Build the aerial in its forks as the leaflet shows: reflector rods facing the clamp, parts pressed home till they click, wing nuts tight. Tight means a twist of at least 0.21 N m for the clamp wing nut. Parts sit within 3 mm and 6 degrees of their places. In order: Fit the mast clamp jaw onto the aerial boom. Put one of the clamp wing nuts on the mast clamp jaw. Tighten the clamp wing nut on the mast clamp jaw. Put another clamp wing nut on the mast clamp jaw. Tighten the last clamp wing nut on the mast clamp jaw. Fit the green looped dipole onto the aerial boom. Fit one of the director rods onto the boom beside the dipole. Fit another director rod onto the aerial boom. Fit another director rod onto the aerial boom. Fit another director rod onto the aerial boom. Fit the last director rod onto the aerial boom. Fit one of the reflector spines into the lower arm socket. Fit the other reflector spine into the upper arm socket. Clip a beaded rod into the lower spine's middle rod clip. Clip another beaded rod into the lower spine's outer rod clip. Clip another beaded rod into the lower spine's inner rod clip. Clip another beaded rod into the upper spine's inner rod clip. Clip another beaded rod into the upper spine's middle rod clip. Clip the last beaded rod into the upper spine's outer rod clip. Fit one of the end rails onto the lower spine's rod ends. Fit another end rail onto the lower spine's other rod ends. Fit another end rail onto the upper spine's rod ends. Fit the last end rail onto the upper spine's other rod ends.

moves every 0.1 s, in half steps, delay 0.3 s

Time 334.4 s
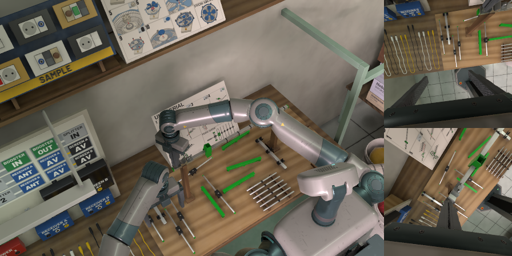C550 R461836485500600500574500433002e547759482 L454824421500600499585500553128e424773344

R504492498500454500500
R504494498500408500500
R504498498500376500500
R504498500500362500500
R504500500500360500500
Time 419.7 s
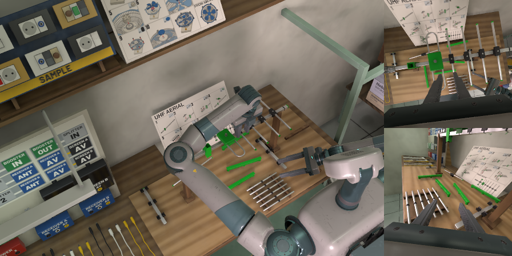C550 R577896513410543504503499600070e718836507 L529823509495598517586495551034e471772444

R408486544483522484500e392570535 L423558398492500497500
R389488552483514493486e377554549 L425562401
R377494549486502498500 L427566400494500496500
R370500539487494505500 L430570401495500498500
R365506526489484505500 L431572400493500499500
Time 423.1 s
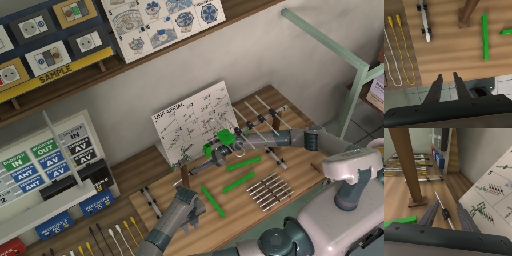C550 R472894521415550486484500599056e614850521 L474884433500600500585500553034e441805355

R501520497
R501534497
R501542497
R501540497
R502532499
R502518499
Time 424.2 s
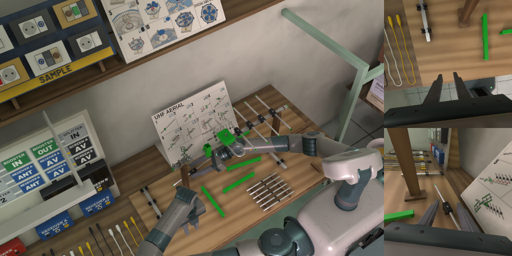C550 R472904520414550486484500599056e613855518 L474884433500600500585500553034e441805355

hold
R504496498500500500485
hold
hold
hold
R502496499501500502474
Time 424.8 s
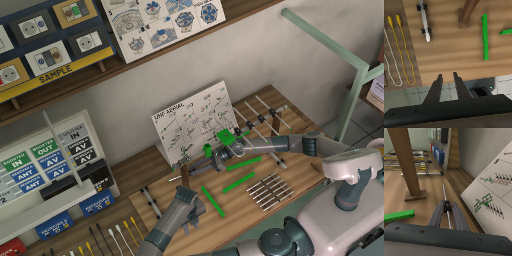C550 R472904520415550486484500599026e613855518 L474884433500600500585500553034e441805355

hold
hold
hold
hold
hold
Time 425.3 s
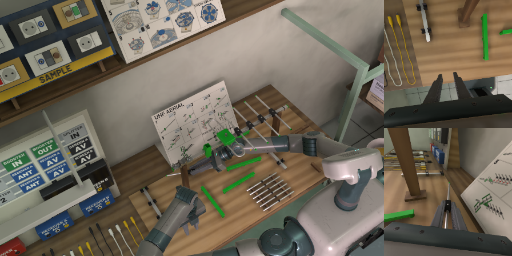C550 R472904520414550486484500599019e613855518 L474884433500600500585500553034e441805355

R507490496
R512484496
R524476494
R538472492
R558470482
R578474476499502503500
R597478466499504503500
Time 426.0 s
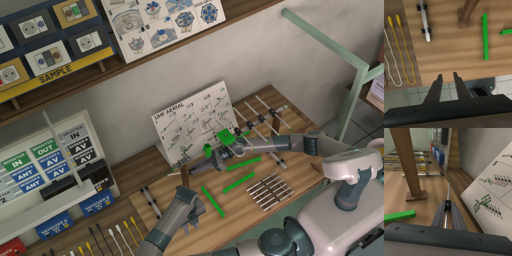C550 R473902520414550487485500599019e615854519 L474884433500600500585500553034e441805355

R613480463498504505500
R626480461498506505500
R634482468498506505500
R637482478498508505500
R639482490498508505500
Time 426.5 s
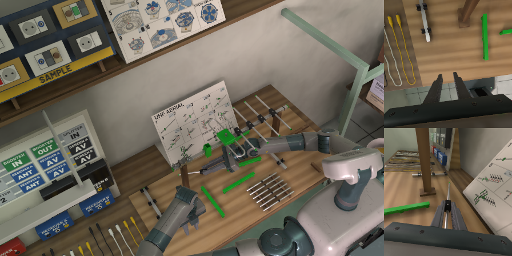C550 R492897514413549489487499599019e639859521 L474884433500600500585500553034e441805355

R639482504497508504500e638492488
R640482514496510500500e638474493
R639480522495510498500e634460495
R639478526494510496500e631450494
R637474531494510496500e629438493
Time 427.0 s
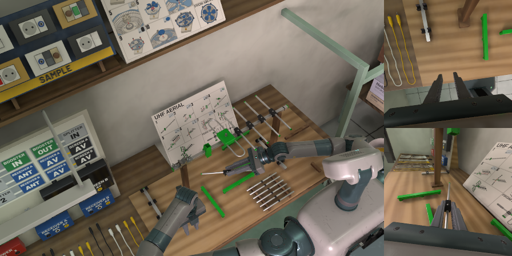C550 R521894512411546494494500600019e669862517 L474884433500600500585500553034e441805355

R635470532493512495500e624426493
R635468532492512493500e621416490
R634464531492512493500e617406488
R634462531490512494500e614396482
R633460529489514492500e610386478
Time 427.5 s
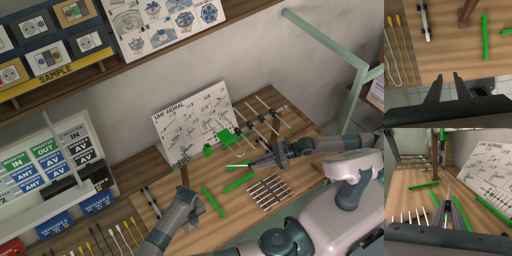C550 R550889518413549500503505600019e697849515 L474884433500600500585500553034e441805355

R631454528487516493500
R629450529487516493500
R627446530487518493500
R625442533487520491500
R618436539485522492500
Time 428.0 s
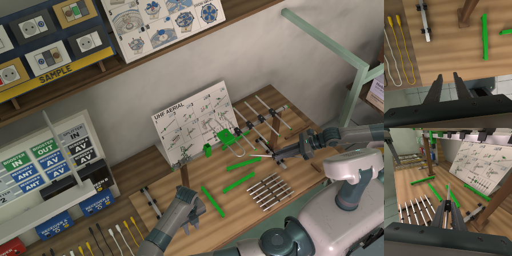C550 R576881524415553504512511599019e716831511 L474884433500600500585500553034e441805355

R610430545485526492500
R600422555486530494500
R587414566488532495500
R568404573491536496500
R549398578495540494500
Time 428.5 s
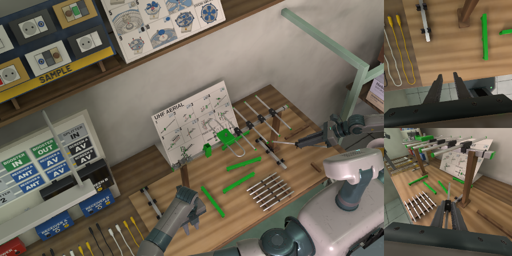C550 R602869532420559511528520594019e734803500 L474884433500600500585500553034e441805355

R522394579501542493500
R498396575508544494500
R467406568515544495500
R442416558521544496500
R417434549525542496500e397618620
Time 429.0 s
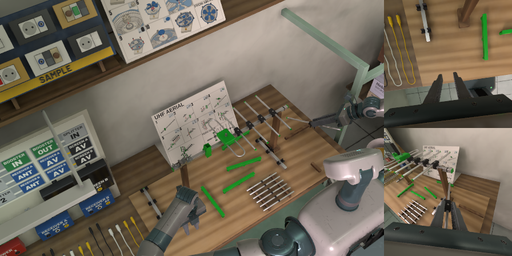C550 R616847548429564530555524580019e739789493 L474884433500600500585500553034e441805355

R398452538528540497500e361616638
R385470525529536496500e330606642
R379482514529530496500e312596629
R395490506523522497500
R422496501517516498500
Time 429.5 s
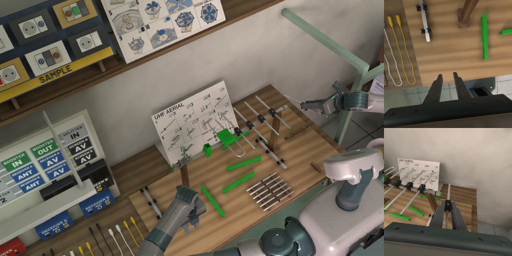C550 R602833560445559559578511562019e718810516 L474883433500600500585500553034e441805356

R456498498
hold
hold
hold
hold
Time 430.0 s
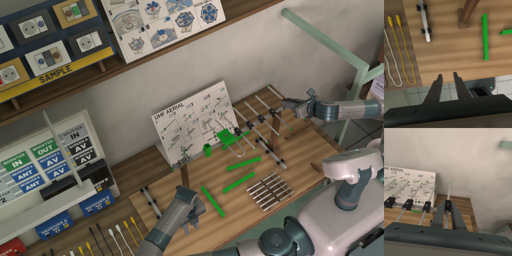C550 R584831562455551573586501552019e693821529 L474884433500600500585500553034e441805355

hold
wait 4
R501500497
hold
hold
hold
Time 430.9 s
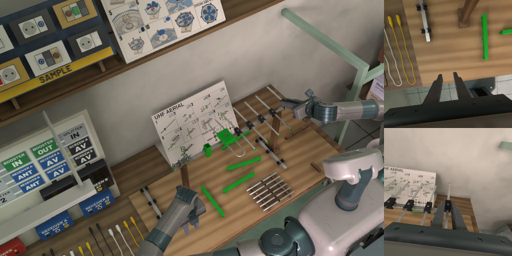C550 R583832562455551573586501552019e693821529 L474884433500600500585500553034e441805355

hold
R502504499499502498500
R500510500498502496500
R500514500
R500516500
R502516499
R503516496
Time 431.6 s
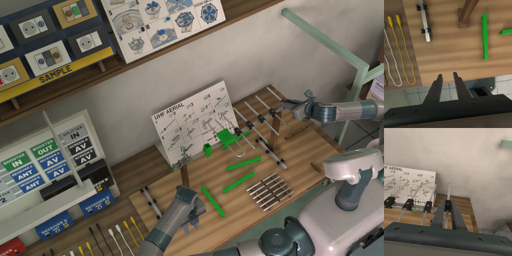C550 R583833562456552573586500551019e692822530 L474884433500600500585500553034e441805355

R504514498
R501516497
R502516499
R501516497
R501520497
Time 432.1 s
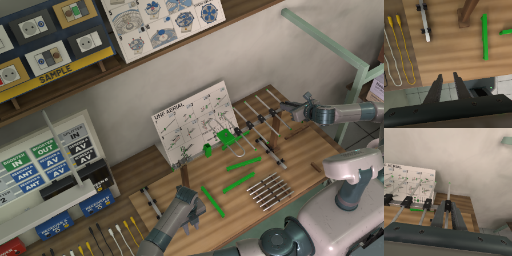C550 R583837562456553573586500551019e693824529 L474884433500600500585500553034e441805355

R502524499
R502528499
L501498502
hold
hold
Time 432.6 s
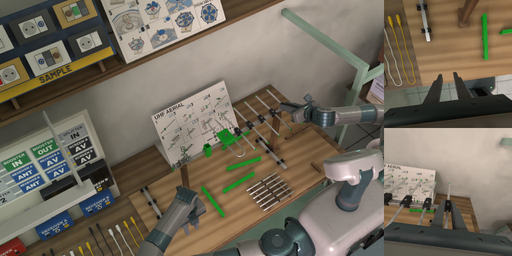C550 R583838562456550575586500551019e694825528 L474884433500600500585500553034e441805355

R502524499 L495500507500506500500
R502522499496500497500 L487502513503512501500
R502516499499500498500 L475504526506524499500
R502514499500500500515 L464508536511532499500
R502512499 L456510542513540498500
L453510544514544497500
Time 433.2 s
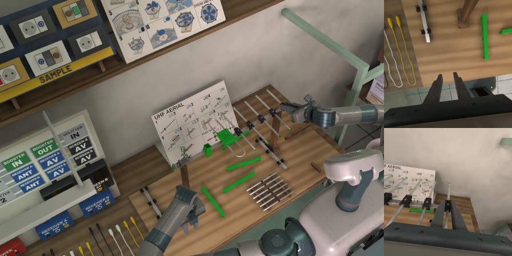C550 R583838562456549575586500551019e694826528 L473884434500600501587499549034e441805356

R504506498 L451510545514546497500
R504504498 L451510545514546497500
R504498498 L449510546514544497500
R504490498 L450510548514544497500
R504480496 L450510548515544499500e497502517
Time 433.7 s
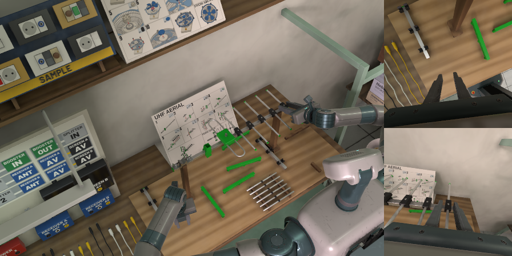C550 R583838562455548575586500551034e694826528 L464886442504600508597494524034e441805355

R506470495 L453510544515546499500e497504521
R512470494497500499500 L452510542515546499500e497506526
R521472494496500497500 L452510542515546499500e497510530
R534480496491500496500 L451510545514546497500e498512535
R546488497486500494500 L451510545514544497503e498514544
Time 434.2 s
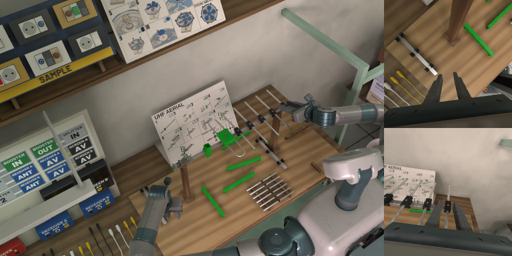C550 R583836562456550575586500551034e694825528 L453889452511598516599491490034e441806358

R563502495478500489500 L451510545514544497500
R577516492474498484500 L453510544515544499500
R589536486467498479500 L452512542515546499500
R595554479461498477500 L452510542515546499500
R592566474460498475500 L453510544515546499500
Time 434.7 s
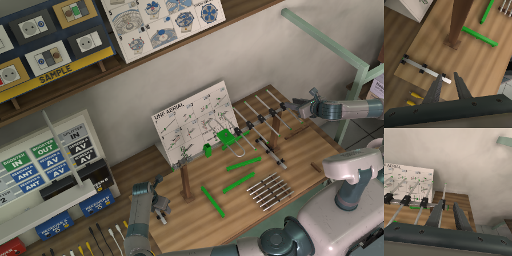C550 R591832561458557571586501551034e699818527 L443891462520596521590491457037e440809365

R588576466460498473500 L453512544514544497500
R579584457459498472500 L454510541514544497500
R574588451459500472500 L456510538514540497500
R568594443460500473500 L465508529511532499500
R561598435458500474500 L476506519507522501500
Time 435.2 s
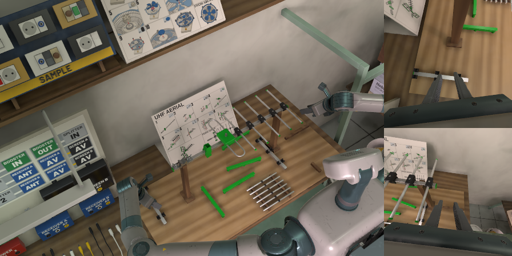C550 R609844557468579552585500552034e713810519 L432894472530593523570495429037e441814378

R552604426458500474500 L489502510505512502500
R540606419458500474500e480528510 L495498503
R525606416463500476500e470538515 L500498500501502502500
R513600415467500479500e464542518
R505578430474500484500
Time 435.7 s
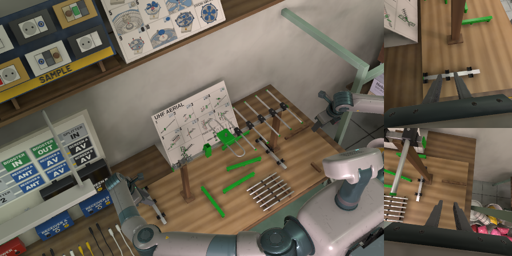C550 R623864545485596525585500552034e717811516 L425896478536591522553499415037e443818391

R501554450481500489500
R501528470490500494500
hold
hold
hold
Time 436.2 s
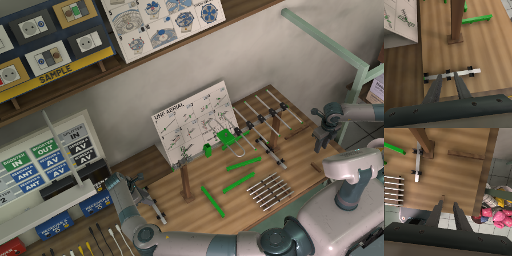C550 R626884529499600501585500553034e711819519 L425896478536591522552500414037e443818391

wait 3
L501498497
R500498500
hold
L501498497
hold
hold
L498510496e503500510
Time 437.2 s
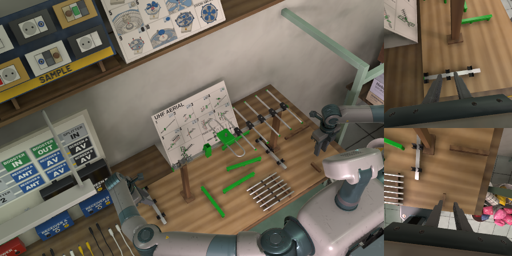C550 R626885528500600500585500553034e711820520 L425896478536591522552500415037e443818391

L498522496
L496538497
L498546496
L500544496
L501534497
L502520499
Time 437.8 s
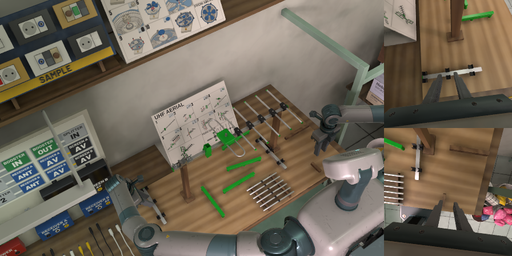C550 R626885528500600500585500553034e711820520 L424900478536591522552500414037e444818392

hold
hold
L501498497500498500463
hold
hold
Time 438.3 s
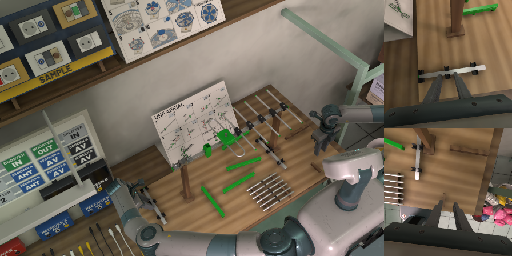C550 R626885528500600500585500553034e711820520 L424906478536591522552500415037e445822394

hold
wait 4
R494484496500494500500 L502486499
R484464495501486502500 L505474497
R467430492501474502500 L513454491
R453404490502466504500 L530444480500498496500
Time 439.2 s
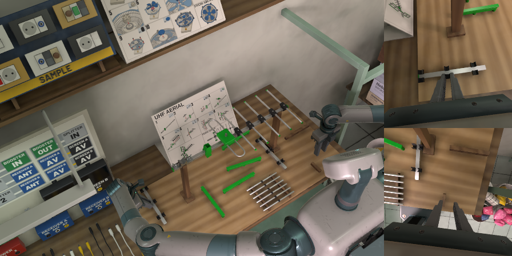C550 R626885528500600500585500553034e711820520 L424906477536591522553500415014e445822393

R443382489503460505500 L560444463497496490500e485472440
R438374489504460504500 L591454449495494482500e488478423
R436372485506460504500e423444552 L615464439496490475500e490484413
R436372483508462503500e423414552 L629468437495488469500
R435372482511464504500e422392546 L636470440496486462500
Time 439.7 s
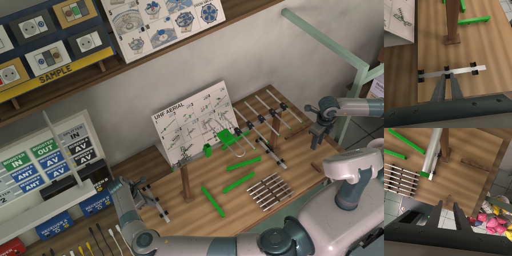C550 R616865526497600502570501572034e701816527 L432896473539590522554497416014e442817383

R432374481511464504500e422386542 L639470447496486457500
R427380479508464503500e420382532 L634470459497484454500
R419386478508464503500e416382525 L630472472498482452500
R408394477506462504500e406390518 L618472489496480453500
R397406474506460504500e397404514 L610476505494480454500
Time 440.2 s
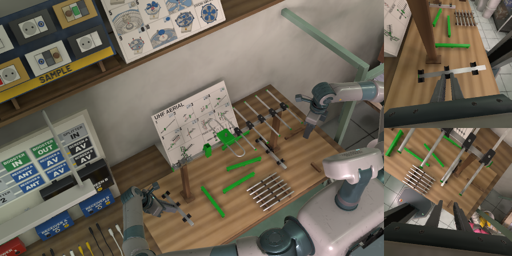C550 R603841523494600508550496587034e688800535 L457891462555580524560482422014e441815367

R386422475504460503500e386428513 L599478522493480454500
R377442475502460504500e378452511 L588484536491480455500
R368464475500458504500e372476509 L579486550489478456500
R362482476498458505466 L572488558487478457500
R360498477498460505500 L563488562485478458500
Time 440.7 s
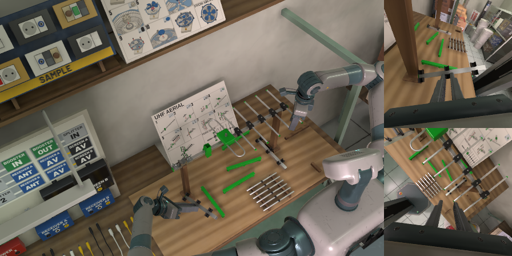C550 R581821519490599509524493597034e668778539 L481886462575559531561459432014e442819360

R360510477496462506500 L555490564484476459500
R361520478496462509500 L548492563484476459500e516556537
R361526478496464509500 L544492561483476462500e523566527
R362530480496464509500 L539494554483474462500e530576514
R362532480493464508500 L535494547484474463500e534580505
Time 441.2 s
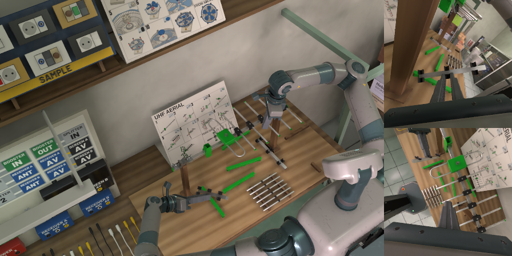C550 R548819514485599503491496600000e635776540 L495884476585536540553432449014e445830369

R366536483493464508500 L530496541485474463500e537580497
R369540486494464510500 L526496538485474463500e540580491
R385546494494464510500 L521496532485472461500e544580485
R401552499496468511500 L519494529485472461500e548580480
R428556508497474508500 L515496526486472460500e553580476
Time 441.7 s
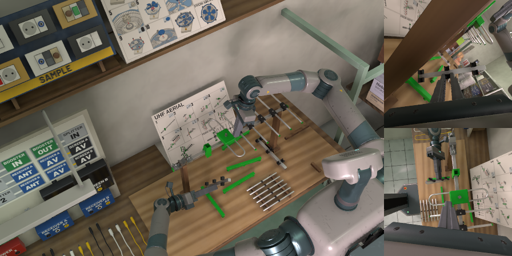C550 R519826510481598493465500594000e611783535 L502883486584518552539414467014e452845370

R451556509499480507500 L511496526487472462500e558582477
R473552509 L505498527489472461500e563582479
R489546505 L497498530489472461500e569582485
R498538501 L491500536492472462500e572578495
R503530501 L485502541493472463500e572574504
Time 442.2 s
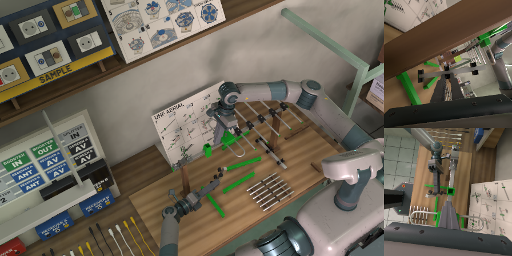C550 R503836510479597487449501586000e600790531 L504883491576503565520404482014e460859366

R503532501 L480504548495474464500e569568517
R503536501500500500500 L476506550494478467500e565564526
L480504544496484475500e554550527
L485504532498488483500
L491502518
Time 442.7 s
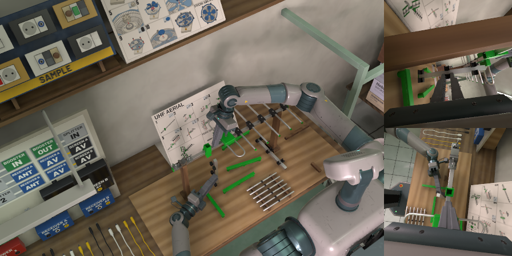C550 R502840511477597487448499585000e600793531 L502883500561489579495401490014e474874364

L496500509500496496500
L497498504499498498500
hold
hold
hold
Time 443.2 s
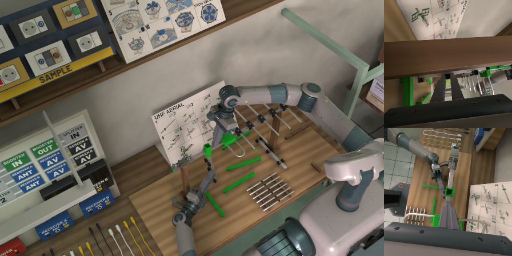C550 R502840511477596487448498585000e600793531 L499884505554484583486402490014e482881368

hold
hold
hold
L500500504
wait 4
L501496502
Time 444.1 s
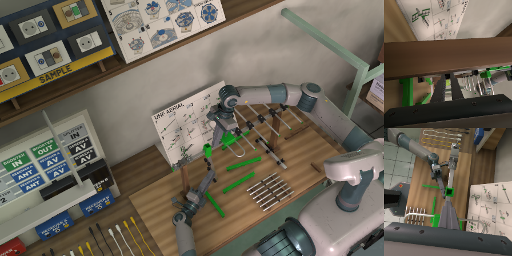C550 R502840511477596487448499585000e600793531 L499884505553484583485402490014e482881368

L501490502
L501484502500498500500
L500482500
L497482499
L497482499
L497482499
L498482501
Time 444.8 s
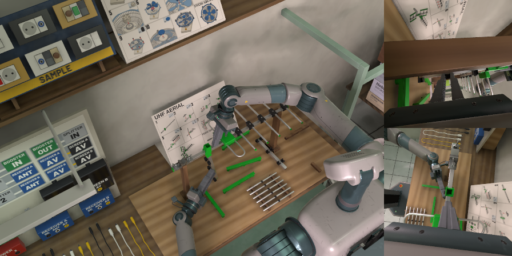C550 R502840511477596487448499585000e600793531 L499882505553484583486402490014e481881367

L498480501
L500486500
L500484500
L498484501
L498484501
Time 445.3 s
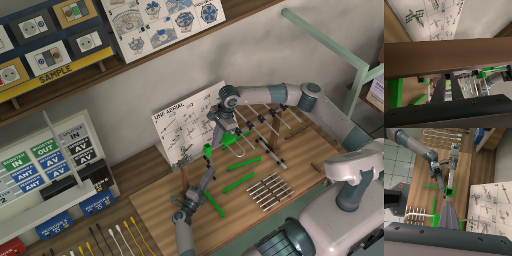C550 R502840511477596487448499585000e600793531 L498878505553484584485402490014e480879366

L498480501
L498476501502500499500
L498474501
hold
hold
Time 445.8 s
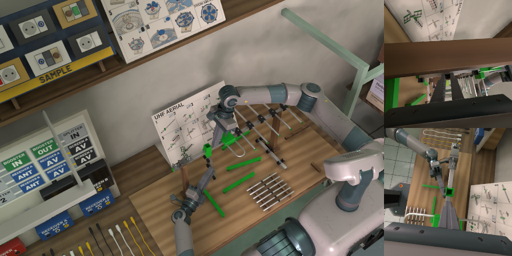C550 R502840511477596487448499585000e600793531 L498877504553485584486401492014e478878365

R503528501 L497480504
R502516499 L499484503504500498500e508506507
R502498499 L498488501502500499500e511510508
R505476497501500502500 L500490500500500500520e512510505
R522460486501500506500
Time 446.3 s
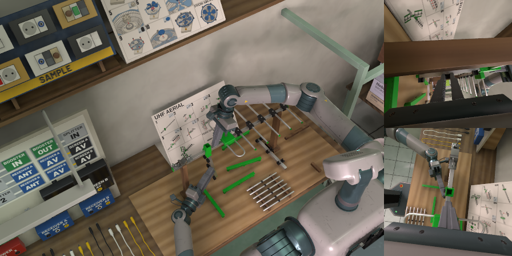C550 R502840511477596487448499585000e600793531 L498876504553486584486401493014e478878364

R545446473498498510500 L504500498
R576450455498496514500 L502504490
R599462443496494518500 L495504482
R615476435494492519500 L485504463
R621488434490492521500 L476504443
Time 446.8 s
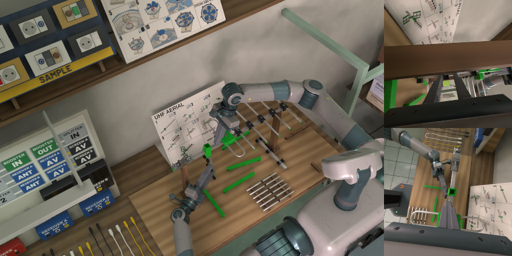C550 R507833507473595487447497585000e606790534 L498875504553486584486401492034e479879364

R626500438489492522500 L466502416e510498436
R628512444487490522500 L465500396e515494419
R631522458487490522500 L464494381e515488405
R634530472484490522500 L467490373e523488403
R632540491482490522500 L468490370e530488404
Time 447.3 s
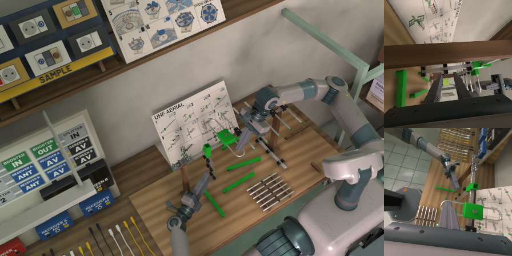C550 R529830495460590481444492582000e626795540 L493876493553486584486401493034e479878357

R629546506480490523500 L467490369e540494410
R624552523480492523500 L467490369e537486414
R621558531480494522500 L465490370e541488421
R613568532481498521500 L467490373e543490429
R607578529483500520500 L470492383
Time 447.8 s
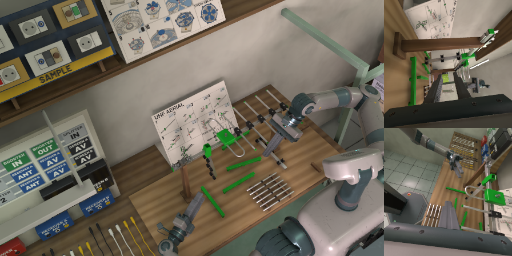C550 R559839493446578467439491579000e672813539 L484875464553487584486401493034e486875331

R592592523488504517500 L476494409
R580604520491506513536 L484496437
R564616524496508509500 L492496466
R549622535498510505500e559508452
R535620552498510501500
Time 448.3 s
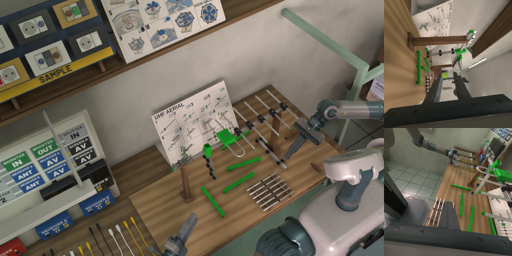C550 R580856498435565460441491580003e708821521 L478873442553487584486401493034e493871318

R525616571501510497500
R515608587502508495500
R507600597502506490500
R496588603500504487500
R488576600498502483500
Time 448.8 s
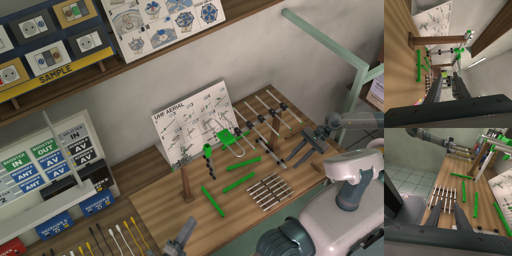C550 R587879508432563463446491584036e715823515 L477873440553486584486401492034e493871317

R483556582498500483500
R484536557499500485500 L501500497
R489518532499500489500
hold
hold
